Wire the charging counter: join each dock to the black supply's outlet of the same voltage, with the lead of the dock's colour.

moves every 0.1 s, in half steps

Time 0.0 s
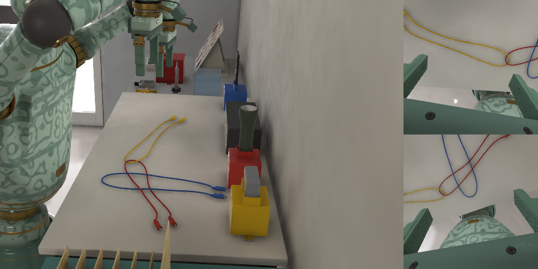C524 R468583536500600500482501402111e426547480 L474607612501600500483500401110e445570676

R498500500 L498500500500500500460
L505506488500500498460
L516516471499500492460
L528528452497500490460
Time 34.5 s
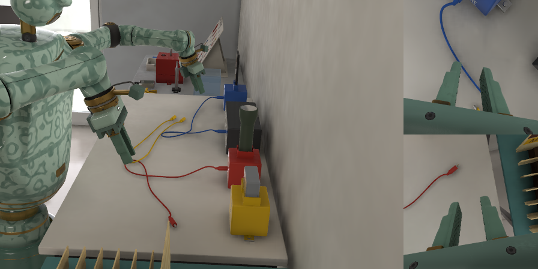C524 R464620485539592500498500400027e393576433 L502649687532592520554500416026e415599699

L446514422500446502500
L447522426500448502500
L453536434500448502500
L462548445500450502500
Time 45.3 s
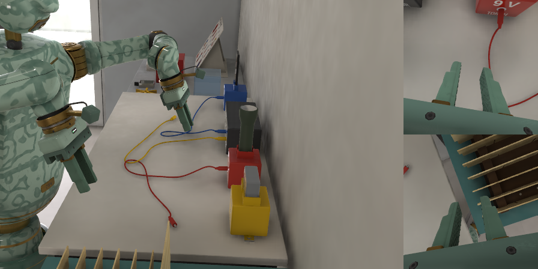C524 R446620450538592493481500402027e371576414 L495638568537593494482500402027e465594647

B502485478
hold
hold
hold
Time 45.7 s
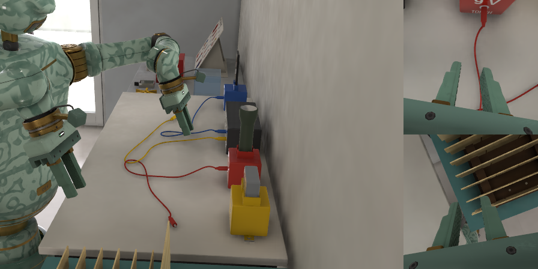C524 R443620447538592492479500402027e364576410 L496638563537593492480500402027e468594639

hold
hold
hold
hold
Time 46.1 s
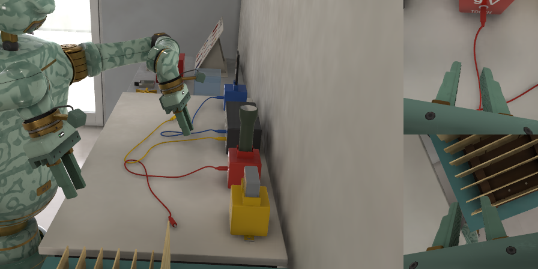C524 R443620447538592492479500402027e365576410 L496638563537593492479500402027e468594639

hold
hold
E503498
E521488
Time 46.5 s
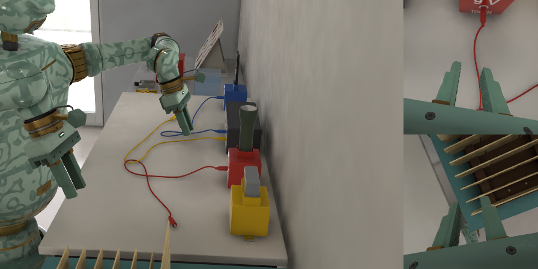C524 R444620447538592492479500402027e365576410 L496638563537593492479500402027e468594639

E549471
E576456
E586450
E575457
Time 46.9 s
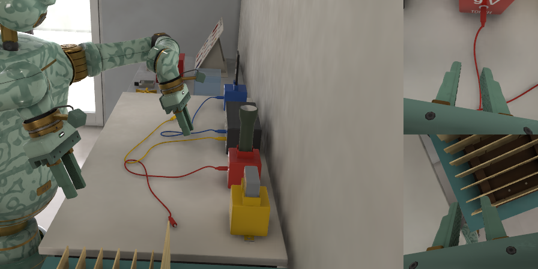C524 R444620447538592492479500402027e365576410 L496638563537593492479500402027e468594639

hold
hold
hold
hold
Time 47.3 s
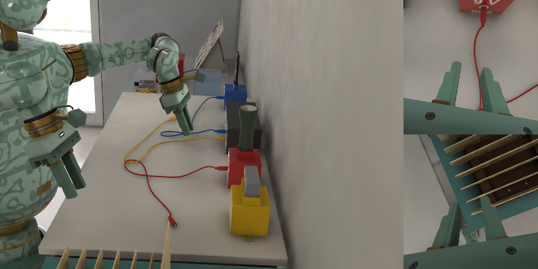C524 R444620447538592492479500402027e365576410 L496638563537593492479500402027e468594639

hold
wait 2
L496504478500516500500
L492508451500530500500
L489514427500536500500
